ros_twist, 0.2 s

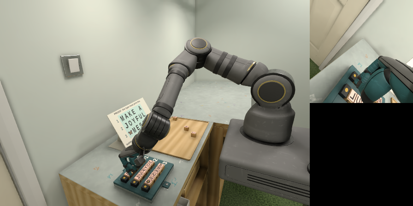R 439 267 68, 0 0 -100, 100 0 0, 0, tips 18 37 68, 15 40 105, 5 37 63. Base. Camera 126 595 452, 49 -81 -31, -87 -49 -7

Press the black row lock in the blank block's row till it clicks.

twist: {linear: {x: -0.013, y: 0.000, z: 0.002}, angular: {x: 0.00, y: 0.00, z: 0.00}}
gripper: {position: 0.000}
thumb: {thumb_x: 0.000, thumb_y: 0.000, thumb_z: 0.000}
index: {index_x: 0.000, index_y: 0.000, index_z: 0.000}
middle: {middle_x: 0.000, middle_y: 0.000, middle_z: 0.000}
cmd_vel: {linear: {x: 0.000, y: 0.000}, angular: {z: 0.00}}
